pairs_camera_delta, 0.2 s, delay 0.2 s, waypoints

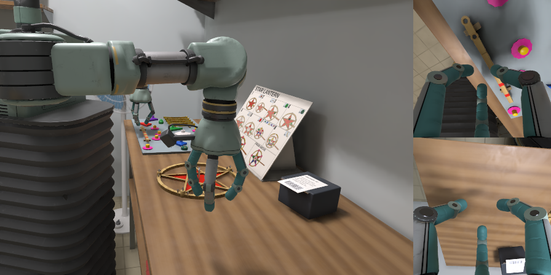R 11 108 592, -6 96 28, 17 -27 95, 53, tips 0 -35 147, 30 17 147, -30 17 147. L -296 -72 1416, -6 96 28, 95 -3 32, 31, tips 0 24 147, 20 -12 147, -20 -12 147. Base. Camera 418, 6 -96 -28

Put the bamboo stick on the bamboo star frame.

R: position x=-2 y=-2 z=-1 rotation rx=+0.0 ry=+0.0 rz=-0.1 grip=+1 thumb thumb_x=+0 thumb_y=+0 thumb_z=+0 index index_x=+0 index_y=+0 index_z=+0 middle middle_x=+0 middle_y=+0 middle_z=+0 | L: position x=-2 y=+0 z=+0 rotation rx=-0.1 ry=+0.2 rz=-0.1 grip=+1 thumb thumb_x=+0 thumb_y=+0 thumb_z=+0 index index_x=+0 index_y=+0 index_z=+0 middle middle_x=+0 middle_y=+0 middle_z=+0 | base forward=+4 left=+0 turn_left=-0.9
